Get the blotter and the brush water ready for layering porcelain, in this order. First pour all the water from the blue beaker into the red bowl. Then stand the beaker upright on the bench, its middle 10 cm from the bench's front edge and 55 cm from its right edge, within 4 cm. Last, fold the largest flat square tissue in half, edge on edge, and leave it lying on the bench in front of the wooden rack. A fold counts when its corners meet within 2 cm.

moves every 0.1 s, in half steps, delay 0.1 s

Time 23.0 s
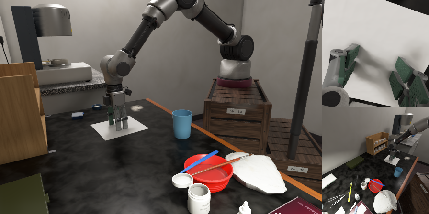C518 R451589468500600500555500416068

R503502501500500500490
R503504501500500500490
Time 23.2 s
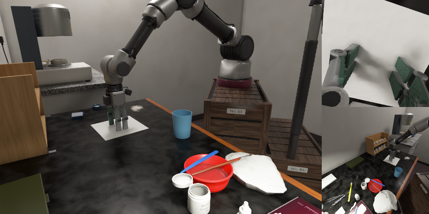C518 R451589468500600500555500416068

hold
hold
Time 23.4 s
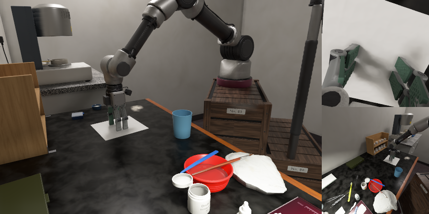C518 R451589468500600500555500416068

R503504501500500500490
R503504503500500500490
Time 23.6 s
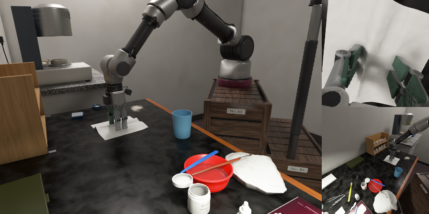C518 R451588468499600499555500416058

R503504503500500500490
R505506502500500500490
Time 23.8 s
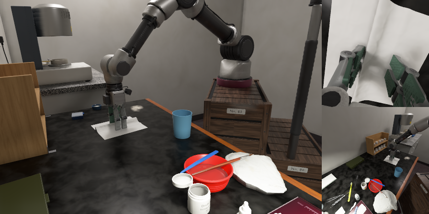C518 R451588468499600499555500416048

R504506500500500500490
R503506501502500499490
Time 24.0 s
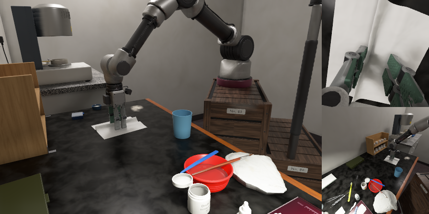C518 R451588468499600499555500416039

R503504501502500499490
R503504503500500500490
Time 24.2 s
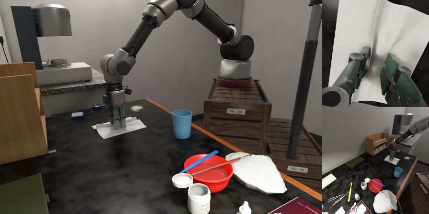C518 R451588467500600500555500416029

R503504503500500500490
R503504503500500500490
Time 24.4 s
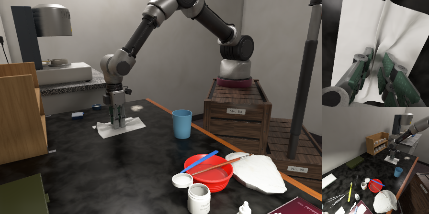C518 R451588468499600499555500416019

R503504501500500500491
R503504501500500500494
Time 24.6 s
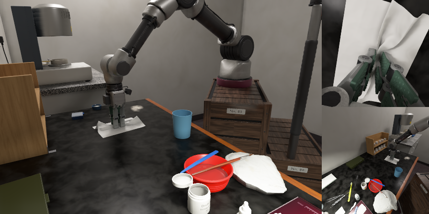C518 R451588468499600499555500416010

R503502501500500500495
hold
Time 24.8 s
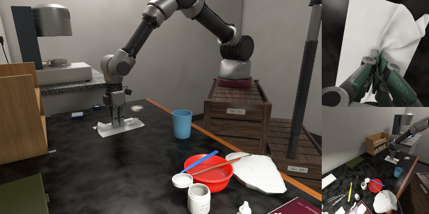C518 R451588468499600499555500416002

R503502501
R503504501
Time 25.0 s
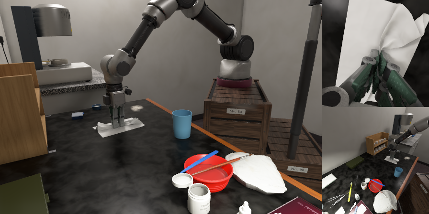C518 R451588468499600499555500416002

hold
hold
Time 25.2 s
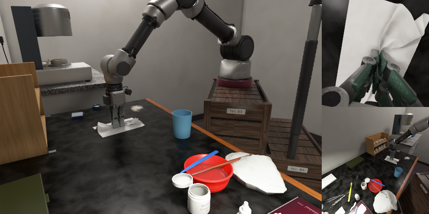C518 R451588468499600499555500416002

hold
hold
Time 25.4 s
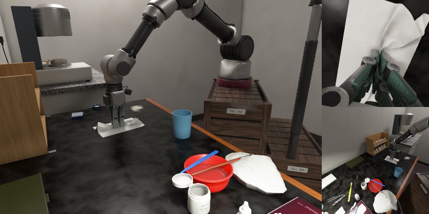C518 R451588468499600499555500416002

hold
hold
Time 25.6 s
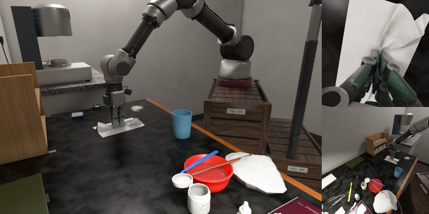C518 R451588468499600499555500416002

hold
hold
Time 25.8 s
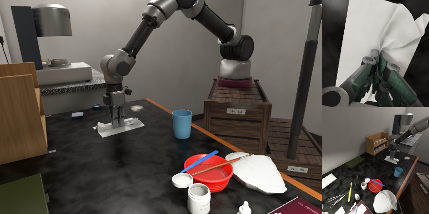C518 R451588468499600499555500416002

hold
hold
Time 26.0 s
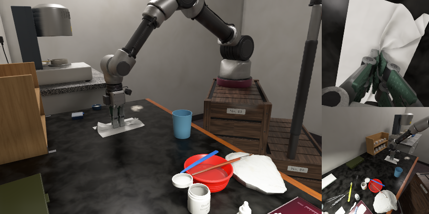C518 R451588468499600499555500416002

hold
hold
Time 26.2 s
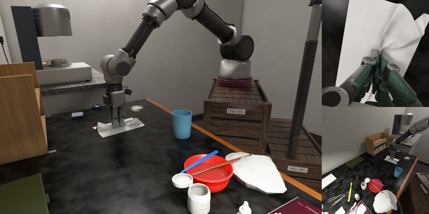C518 R451588468499600499555500416002

hold
hold
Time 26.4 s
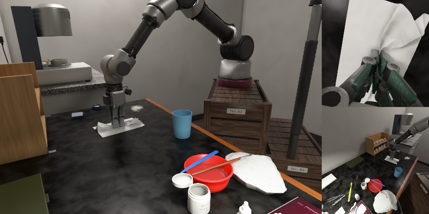C518 R451588468499600499555500416002

hold
R503502503
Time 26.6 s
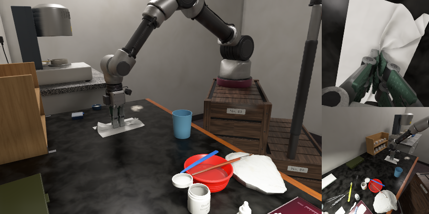C518 R451588468499600499555500416002

hold
R503504501
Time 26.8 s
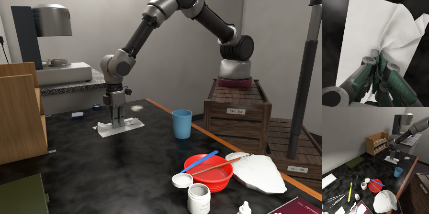C518 R451588468499600499555500416002

hold
hold
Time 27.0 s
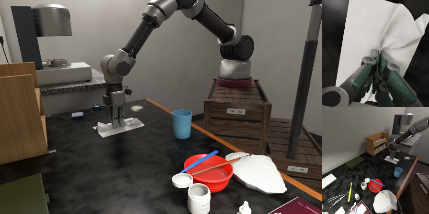C518 R451588468499600499555500416002

hold
hold
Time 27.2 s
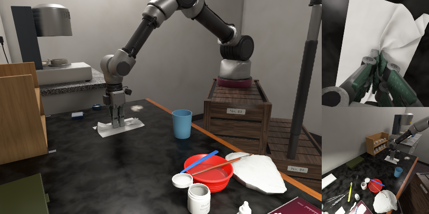C518 R451588468499600499555500416002

hold
hold
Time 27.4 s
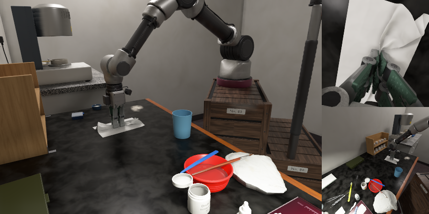C518 R451588468499600499555500416002

R504502500
hold
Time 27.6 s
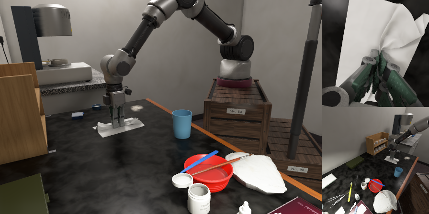C518 R451588468499600499555500416002

R503504501
hold
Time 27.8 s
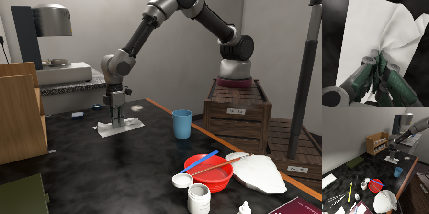C518 R451588468499600499555500416002

hold
hold
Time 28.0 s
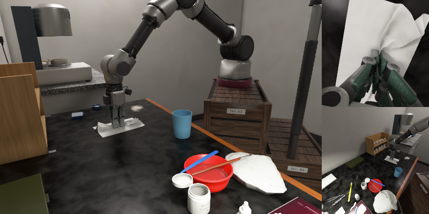C518 R451588468499600499555500416002

hold
R503494503496500495500
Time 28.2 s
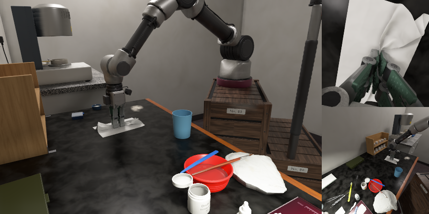C518 R451588468499600499555500416002

R503482501490500491500
R503466501483500489500
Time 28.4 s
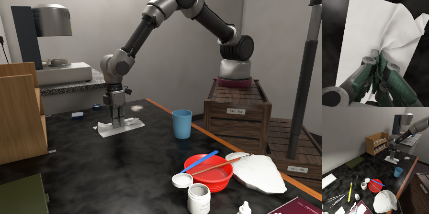C518 R451588468502600498555497416002

R504456499480500486500
R502460499480500486500
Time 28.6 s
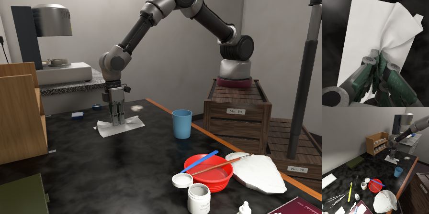C518 R451584468505600492555490417002

R500470500485500489500
R503480501
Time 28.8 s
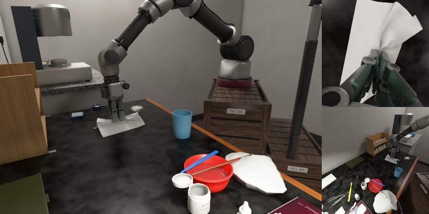C518 R451581467510598485554482418002

R503490501
hold
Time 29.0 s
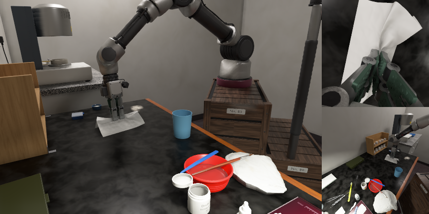C518 R451580467512598483554480418002

hold
hold
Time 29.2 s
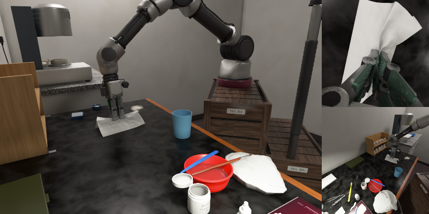C518 R451580467512598484554480418002

hold
hold
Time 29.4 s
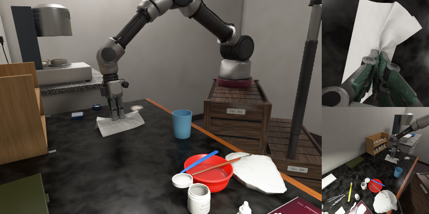C518 R451580467512598484554480418002

R503488497492500495500
R506478493483500489500
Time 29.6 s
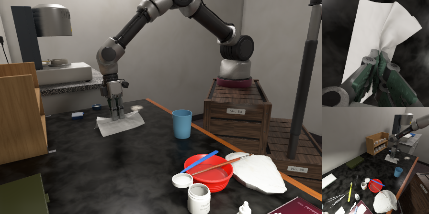C518 R451580467512598483554479418002

R506470493475500484500
R508468493469502482500
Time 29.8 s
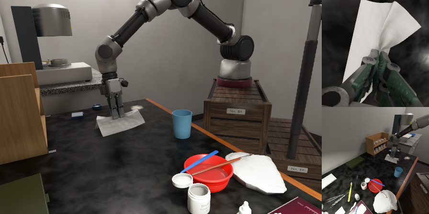C518 R452578466516596477553472420002

R508466493466502479500
R508466493466500479500
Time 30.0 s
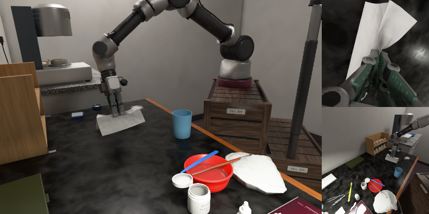C518 R452575466522592466550460423002

R504478499468500478500
R497492508469500480500
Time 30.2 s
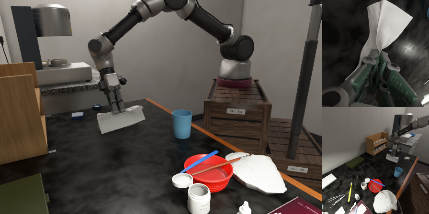C518 R453571465529585457547448429002

R489514521472500483500
R483532532478500487500
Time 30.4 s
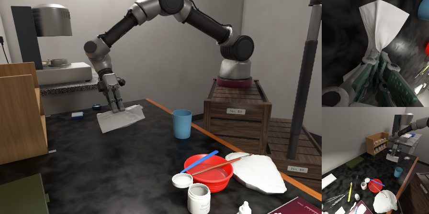C518 R452572466534578448543438434002

R480540538483500489500
R480538538488500492500
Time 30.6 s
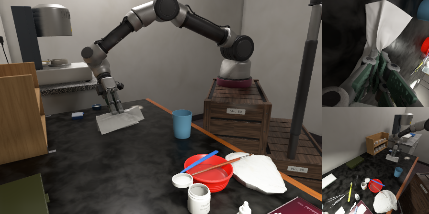C518 R450576469538573443540432439002

R480532538492500495500
R479528536492500497500
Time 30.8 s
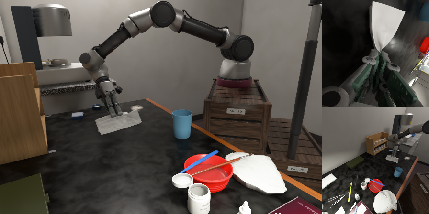C518 R448580473540570441538429441002

R481522533495502498500
R486518525
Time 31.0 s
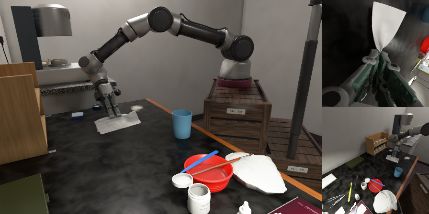C518 R445583477541568439537427443002

R492508514497500499500
hold
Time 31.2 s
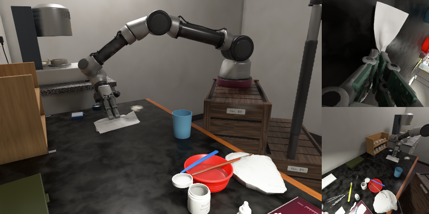C518 R444585479540567438537426443002

R503496501500500500500
hold
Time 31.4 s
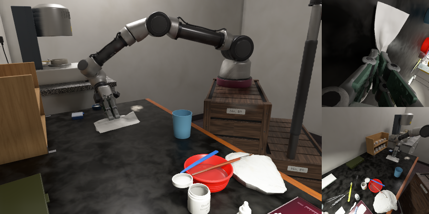C518 R444585479541567438536425444002

hold
hold
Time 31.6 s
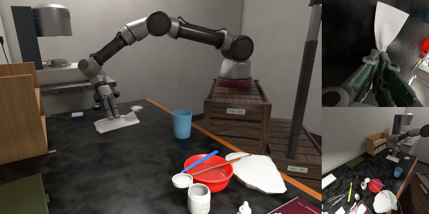C518 R444585479541567438536426444002

R502496499500500500518
hold
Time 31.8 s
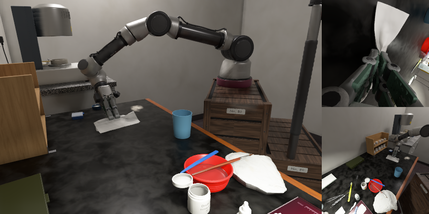C518 R444585479541567438536426444002

hold
R501498502
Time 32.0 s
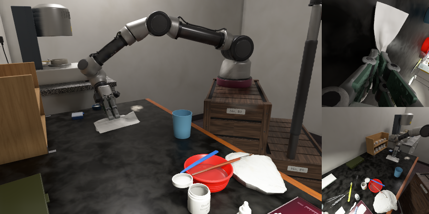C518 R444585479541567438536426444002

hold
hold
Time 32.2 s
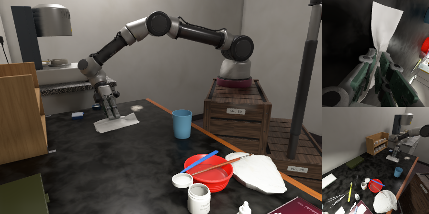C518 R443585479541567438536426444019

R503494501
R498482507
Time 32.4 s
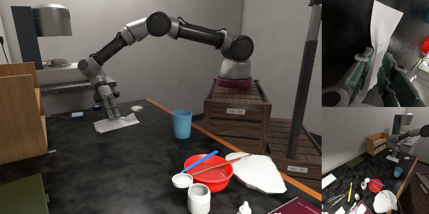C518 R443585479541567438536426444020

R492468514500502500509
R488454520506510500500
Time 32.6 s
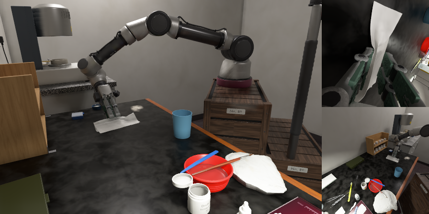C518 R443583480541567438536426444024

R489448517515522499513
R498458505526540496500
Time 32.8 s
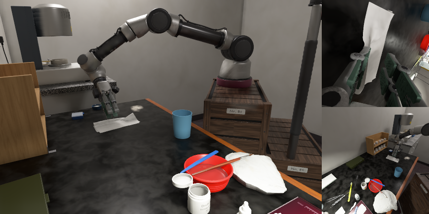C518 R442579482538569438533427440033

R507476491534554493514
R512488482539562491500
